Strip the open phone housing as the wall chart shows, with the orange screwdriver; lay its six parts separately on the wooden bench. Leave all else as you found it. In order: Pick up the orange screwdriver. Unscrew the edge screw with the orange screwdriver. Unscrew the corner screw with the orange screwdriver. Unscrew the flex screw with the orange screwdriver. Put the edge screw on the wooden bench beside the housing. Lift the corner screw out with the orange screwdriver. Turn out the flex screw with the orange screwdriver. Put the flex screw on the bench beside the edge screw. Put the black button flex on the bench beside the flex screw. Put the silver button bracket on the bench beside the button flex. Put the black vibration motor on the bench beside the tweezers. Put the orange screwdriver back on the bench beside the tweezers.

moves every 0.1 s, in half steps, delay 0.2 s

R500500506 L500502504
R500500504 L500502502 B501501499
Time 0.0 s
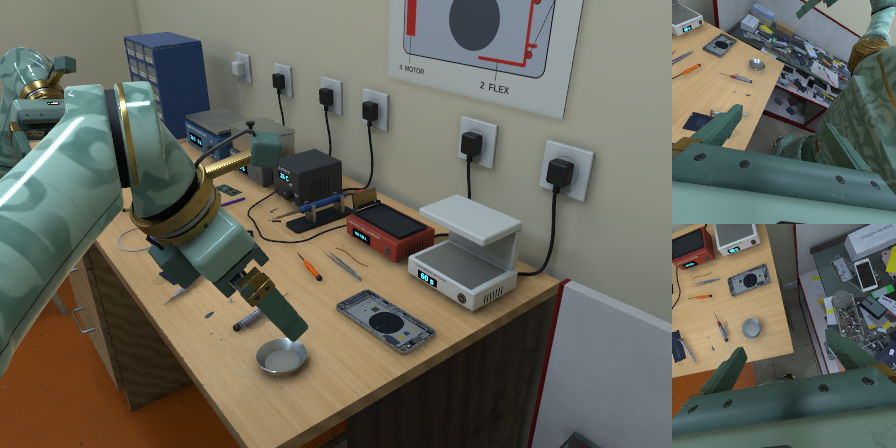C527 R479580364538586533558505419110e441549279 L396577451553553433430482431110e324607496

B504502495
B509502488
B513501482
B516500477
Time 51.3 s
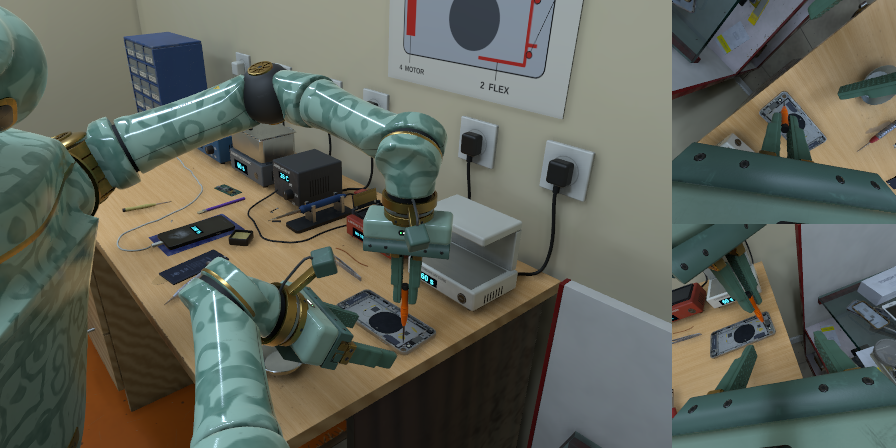C527 R507614391573556540548500412080e477586297 L520613410500600500406500534010e471553462

L502500500500608500500
L500500498500594500500
L500498498500574500500
L500498500500542500500
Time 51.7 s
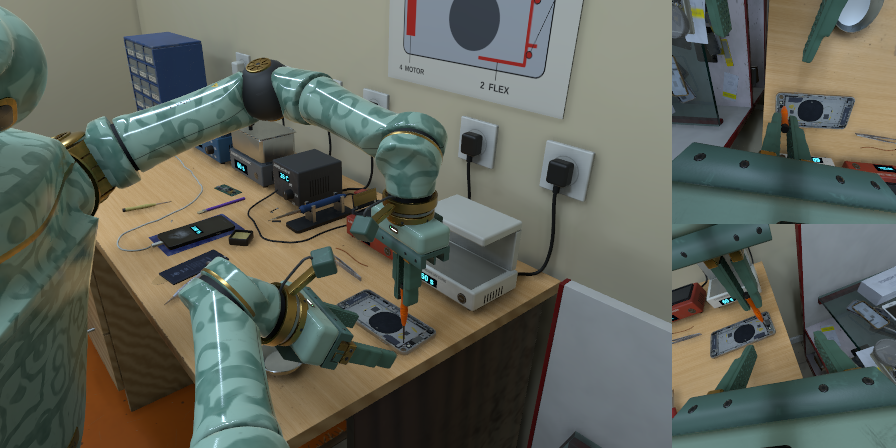C527 R507614391573556540548500412080e477586297 L521613410500600500458500591010e471552462

hold
hold
hold
hold
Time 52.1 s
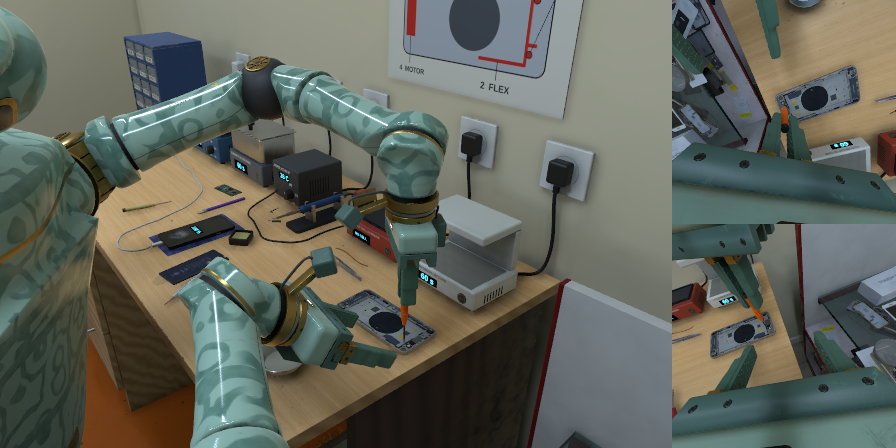C527 R507614391573556540548500412080e477586297 L521613409500600499492501600010e471551461

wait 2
L498500500
L498502500
L498504500500476500500
L500504500500434500500
L500502500500402500500
L498502500500390500500
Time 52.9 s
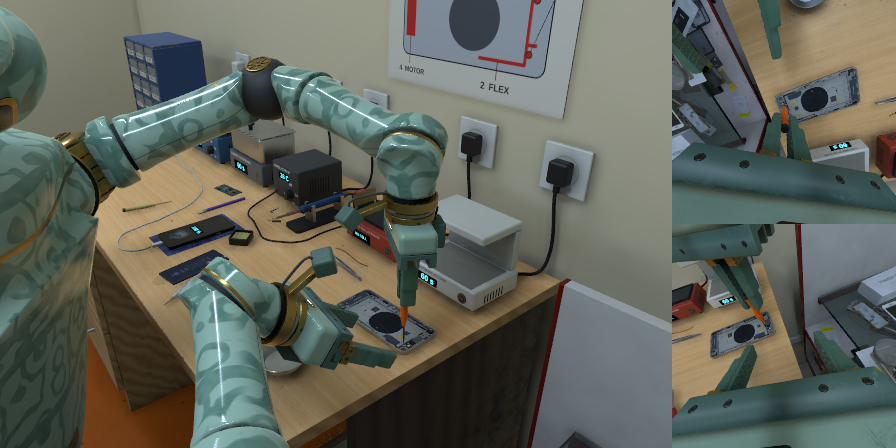C527 R507614391573556540548500412080e477586297 L521613409500600500485500599010e471551461

L496504500500388500500
L498504502500388500500
L498506502500388500500
L498506502500388502500
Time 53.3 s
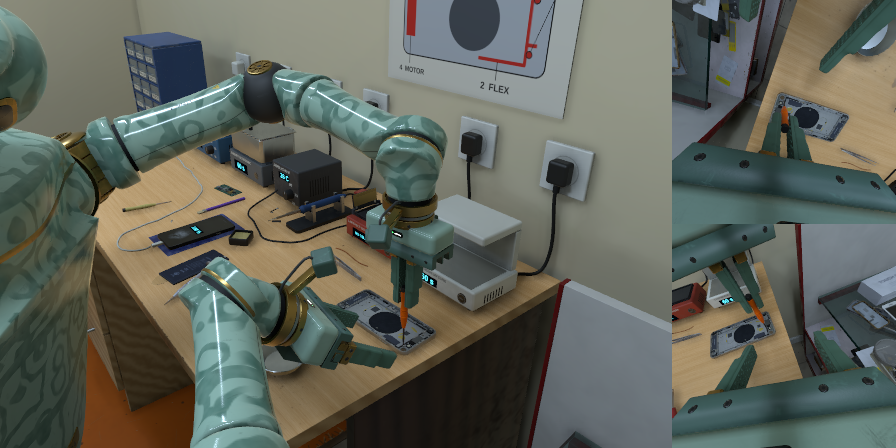C527 R507614391573556540548500412080e477586297 L521614409500600500422500563010e471553462

L498506502500388502500
L498506502500388502500
L498506500502388500500
L498504500502388500500
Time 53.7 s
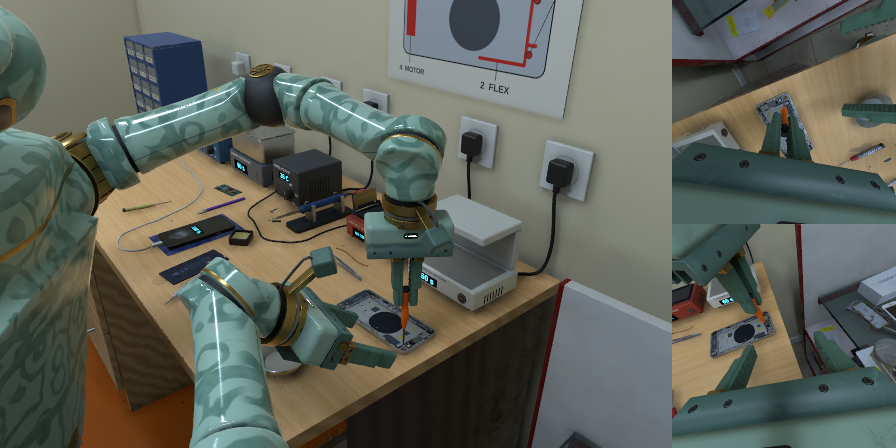C527 R507614391573556540548500412080e477586297 L520614409500600499401500486010e472554463

L498506500502388502500
L498506500500388502500
L498506500500388502500
L498506500500388502500
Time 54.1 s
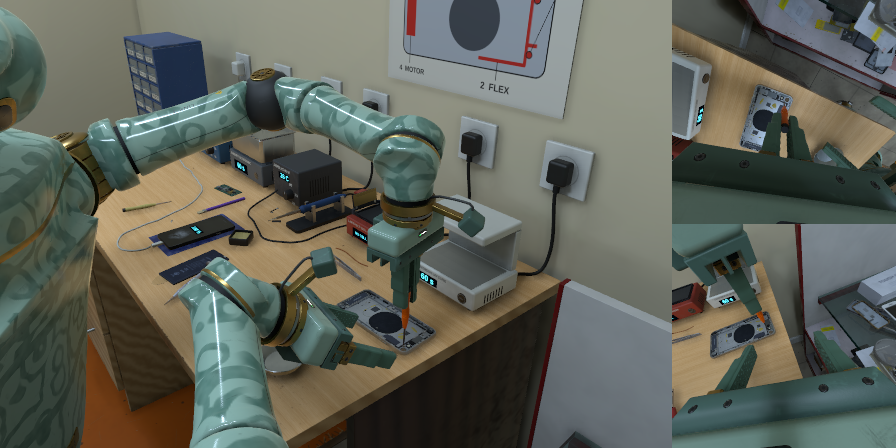C527 R507614391573556540548500412080e477586297 L520614409501600500441500419010e472556463

L500506500500390502500
L498504500500390502500
L498504500500388502500
L500506500500386502500
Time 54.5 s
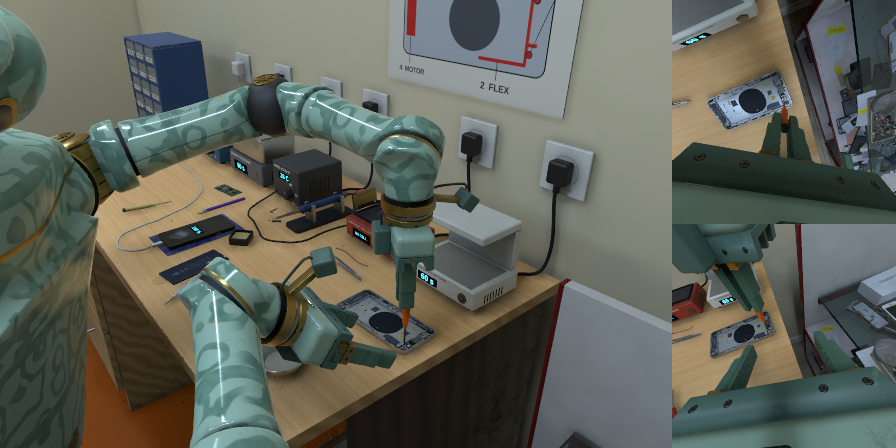C527 R507614391573556540548500412080e477586297 L520614409501600499518499402010e472558463

L500504500500388502500
L500504500500390502500
L500504500500388502500
L500504500500388502500
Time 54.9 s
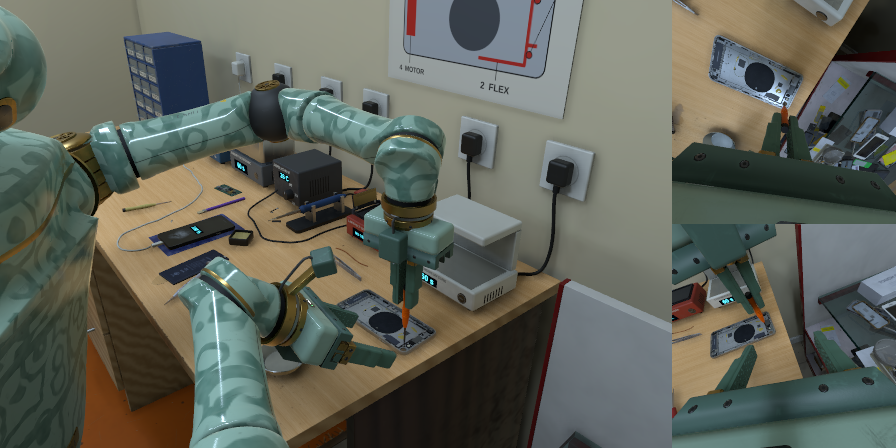C527 R507614391573556540548500412080e477586297 L520614409501600500583499445010e473561463

L500502500500390502500
L500502500500388500500
L500502502500398500500
L500502502500414500500
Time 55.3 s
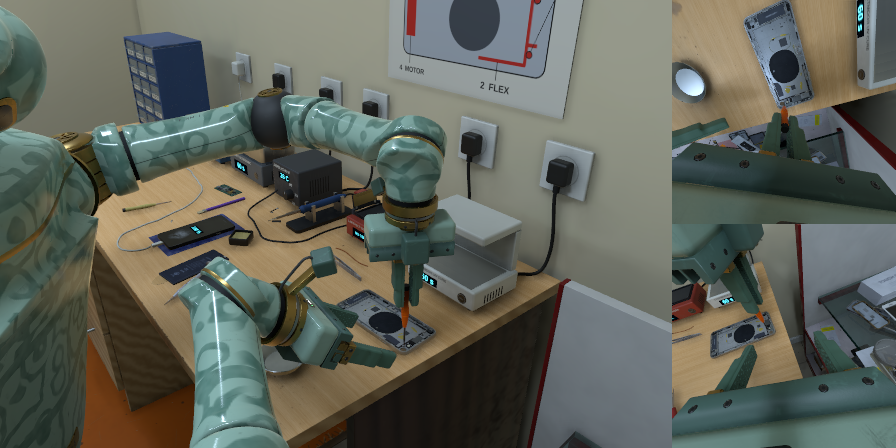C527 R507614391573556540548500412080e477586297 L521614409500600500598500522010e474564463

L500502500498442500500
L498502500500474500500
hold
L500502500500500502500
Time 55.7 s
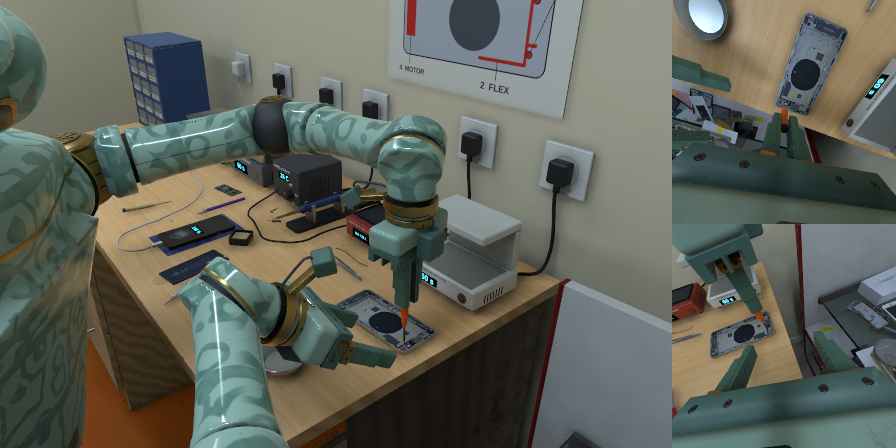C527 R507614391573556540548500412080e477586297 L521614409500600500567500574010e474567463

hold
hold
hold
hold
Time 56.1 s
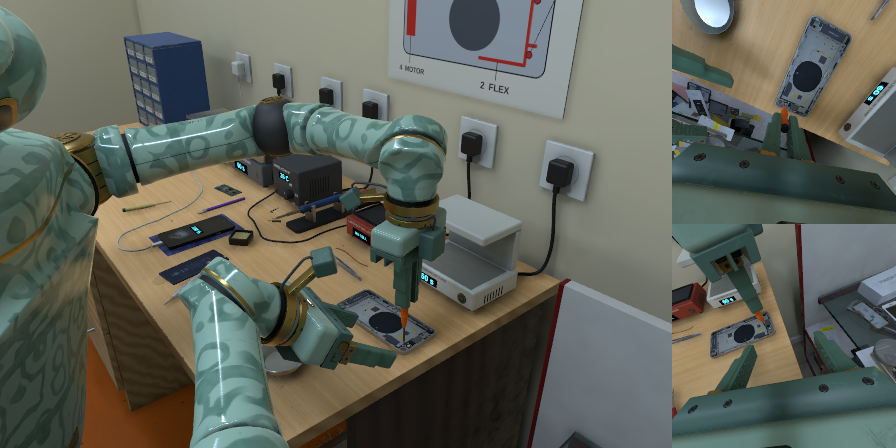C527 R507614391573556540548500412080e477586297 L521614409500600500564500577010e474567463

L500496500
L498494500500508500500
L498494498500546500500
L498498498500588498500
L500500500500608500500
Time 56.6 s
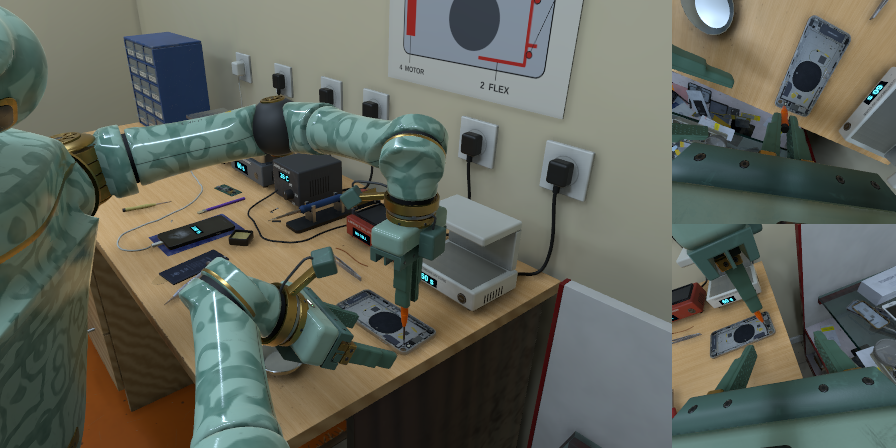C527 R507614391573556540548500412080e477586297 L521613409500600500566500575010e474566463

L500498500500612500500
L498498500500612500500
L498498500500612500500
L498498500500612500500
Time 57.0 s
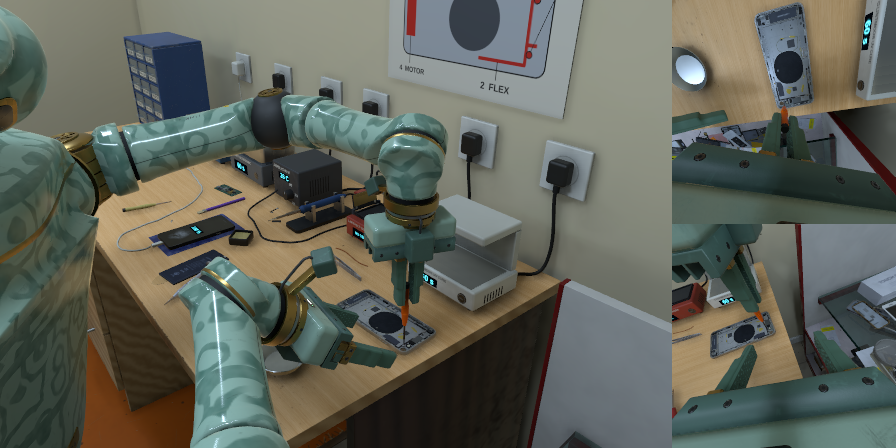C527 R507614391573556540548500412080e477586297 L521613409500600500599500515010e473563463

L498498500500612500500
L498498500500612500500
L498500500500612500500
L498498500498612500500
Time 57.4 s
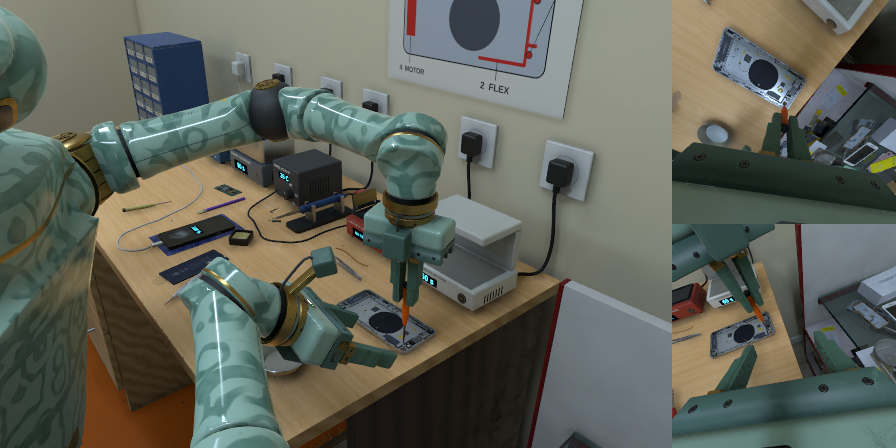C527 R507614391573556540548500412080e477586297 L520613409500600500579500439010e473560463

L498498502498612500500
L500498502500612498500
L500500500500610498500
L500500500500612500500
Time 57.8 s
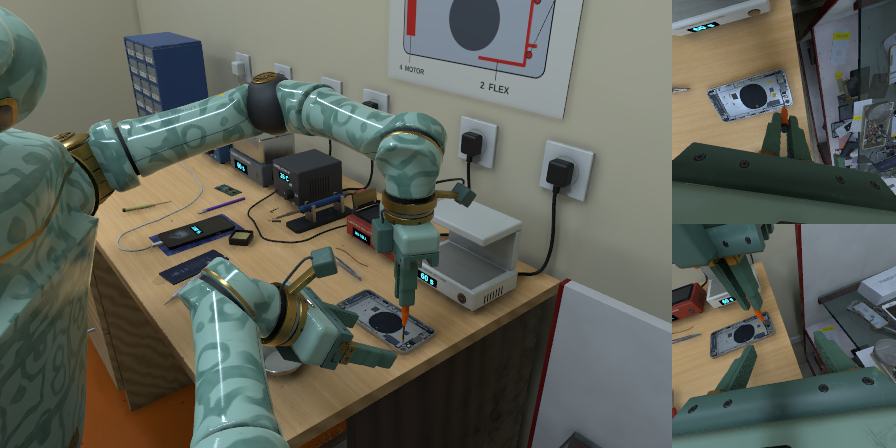C527 R507614391573556540548500412080e477586297 L520613409500600500510500400010e472557463

L498498502500612500500
L500498502500612500500
L500498500500612500500
L500500500500610500500
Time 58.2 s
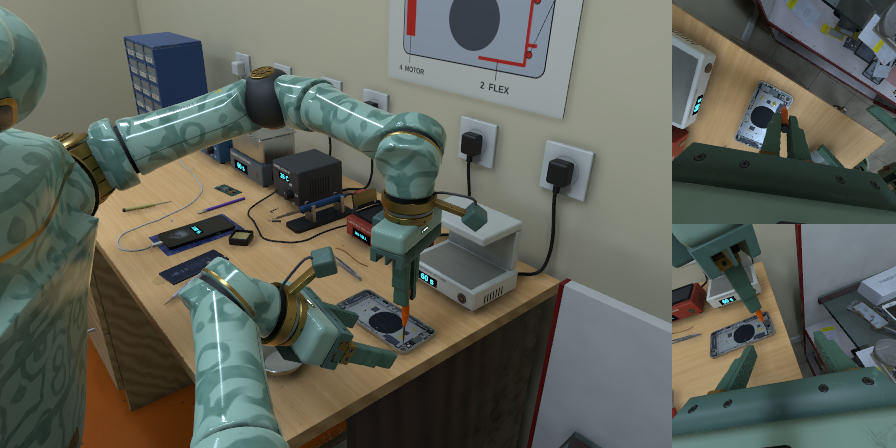C527 R507614391573556540548500412080e477586297 L520613409500600500435500424010e472555463

L500500500500610500500
L500498502500612500500
L500498502500612500500
L500498500500612500500
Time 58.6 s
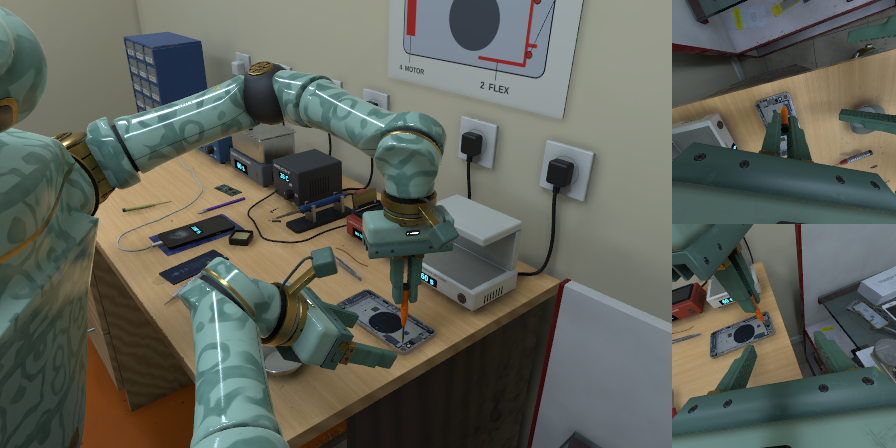C527 R507614391573556540548500412080e477586297 L520613409500600500400500495010e471553462

L500500500500614500500
L502500498500612500500
L500500498500610500500
L500498500500594500500
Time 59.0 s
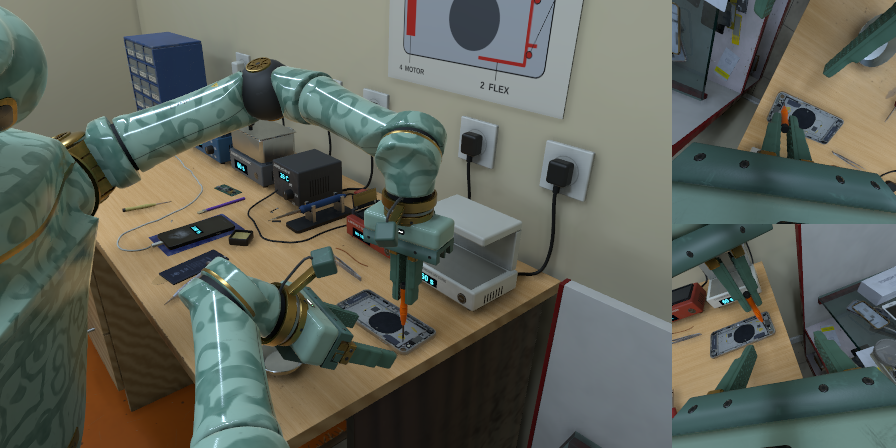C527 R507614391573556540548500412080e477586297 L520613410500600500428500569010e471551462

L500498500500572500500
L500500500500542500500
hold
hold
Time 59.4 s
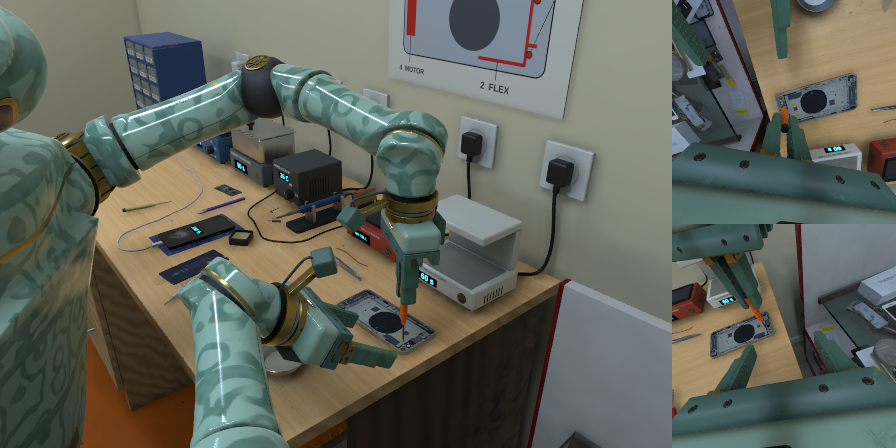C527 R507614391573556540548500412080e477586297 L521613410500600499487501599010e471551461

hold
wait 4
L500502500
L500502500500476500500
L500504500500434500500
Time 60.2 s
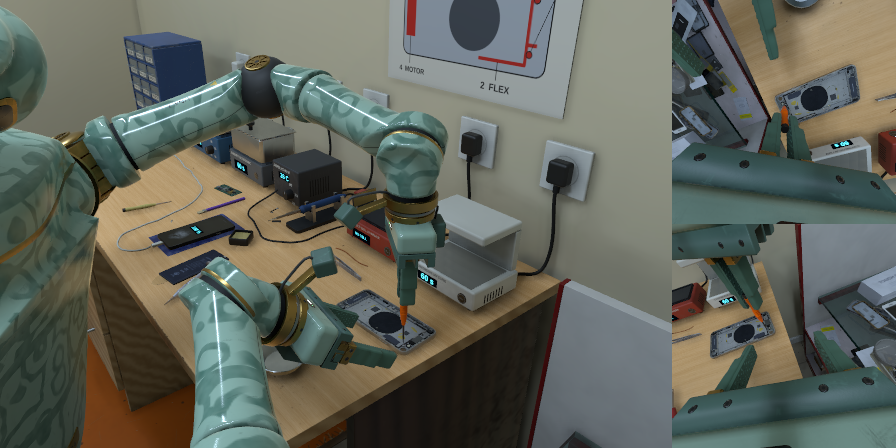C527 R507614391573556540548500412080e477586297 L521613409500600500493500600010e471551461

L498502500500402500500
L498504500500390500500
L498504502500388500500
L498504502500388500500
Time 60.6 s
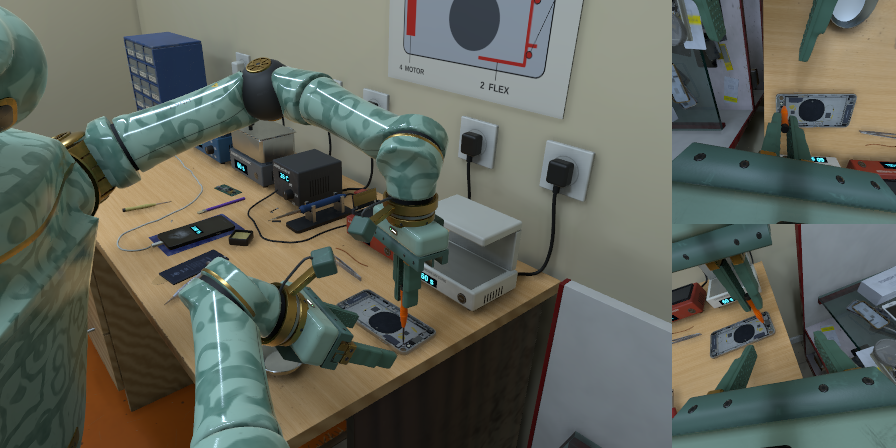C527 R507614391573556540548500412080e477586297 L521614409500600500446500584010e471551461

L498506500500388500500
L498506500500388500500
L498506500500386502500
L498506500500386502500
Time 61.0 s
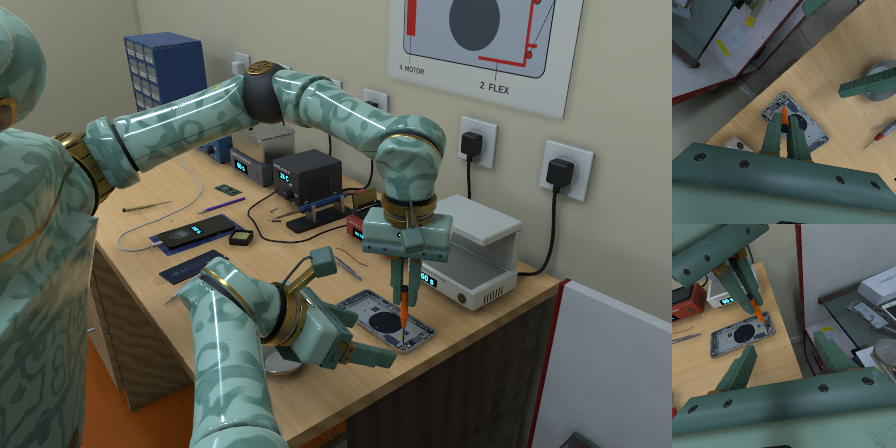C527 R507614391573556540548500412080e477586297 L520614410500600500402500519010e471553462

L498506500500388502500
L498506500500388500500
L498506500500388500500
L500506500500388502500
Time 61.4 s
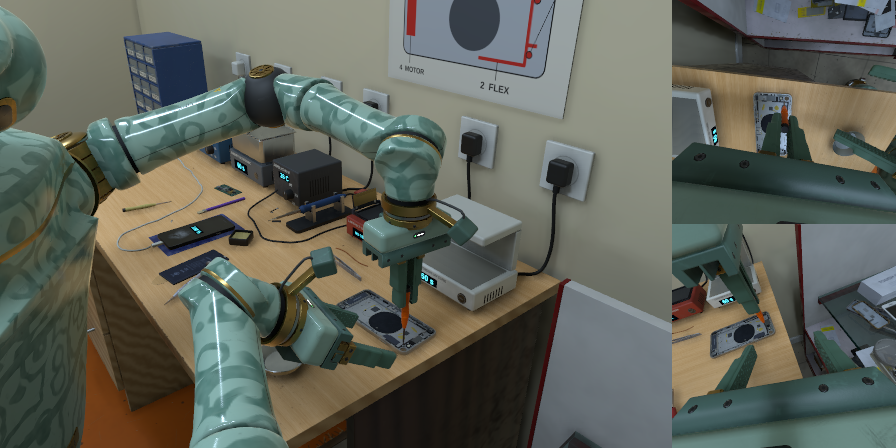C527 R507614391573556540548500412080e477586297 L520614409500600500419500442010e472555463

L500506500500388502500
L500506500500388502500
L498506500502388500500
L500504500502388500500
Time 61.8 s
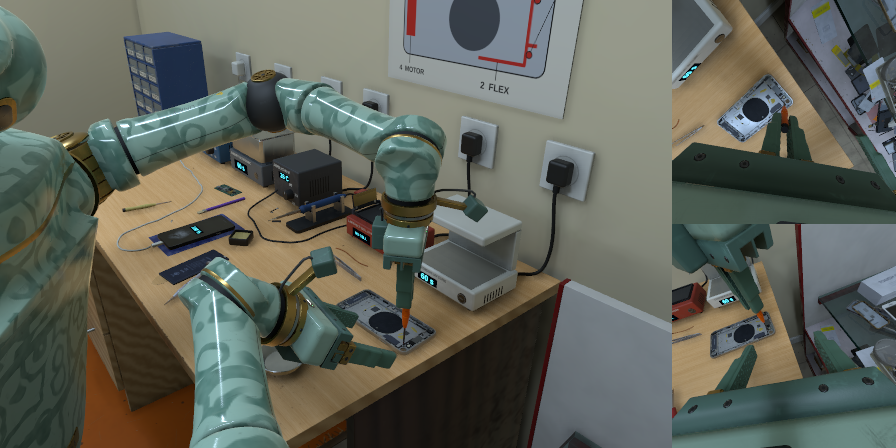C527 R507614391573556540548500412080e477586297 L520614409500600499487499401010e472557463

L500504500500388502500
L500504500500388502500
L500504500500390500500
L500504500500388500500
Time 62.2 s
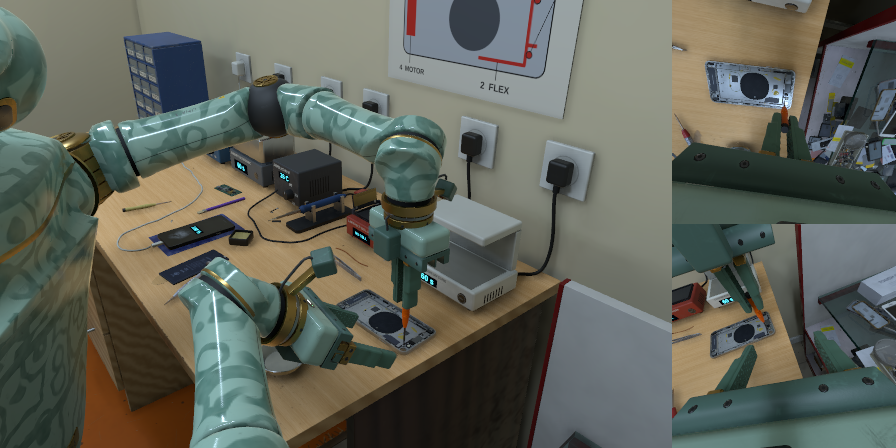C527 R507614391573556540548500412080e477586297 L520614409500600500563500422010e473559463

L500504500500388502500
L500502500500388502500
L500502500500388502500
L500502500500388500500
